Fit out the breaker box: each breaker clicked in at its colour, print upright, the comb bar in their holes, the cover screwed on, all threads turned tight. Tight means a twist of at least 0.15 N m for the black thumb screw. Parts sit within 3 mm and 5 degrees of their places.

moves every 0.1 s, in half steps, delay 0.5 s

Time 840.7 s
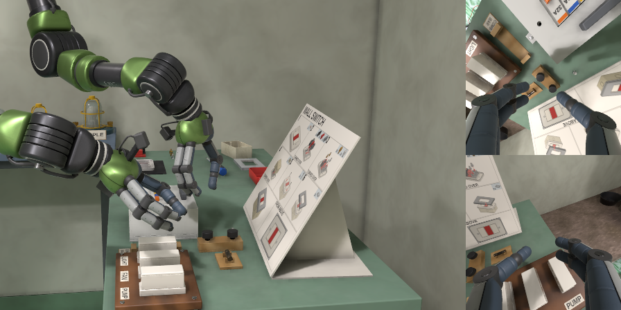C513 R475584495580557484481500402037t500472645i512527646m488526646e348535519 L486588549518598487556500583040t500529645i512471646m488471647e401523598

hold
hold
Lm500499500
hold
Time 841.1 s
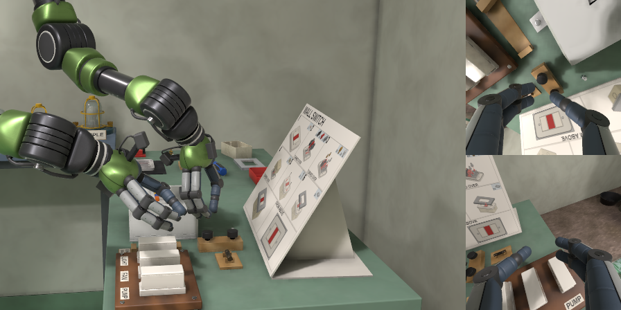C513 R474584495580557484481500402037t500472645i512527646m488526646e348535519 L487601547521597488549500587029t500523644i512477646m488477646e406520594

hold
L498506502
L498516504
L496528504500500498500
L496532504
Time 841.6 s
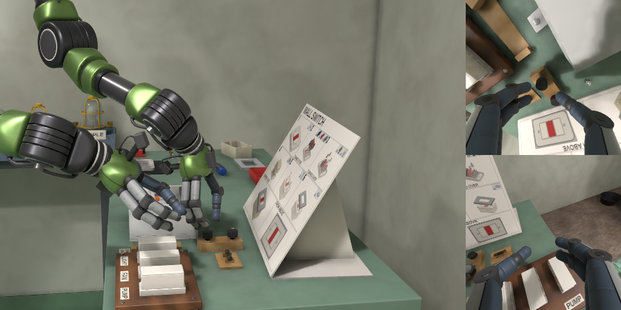C513 R474584495580557484481500402037t500472645i512527646m488526646e348535519 L487603547521597488549500587037t500528646i512473646m488474646e407519593

L496528502
L498520502
L498512502
hold
hold
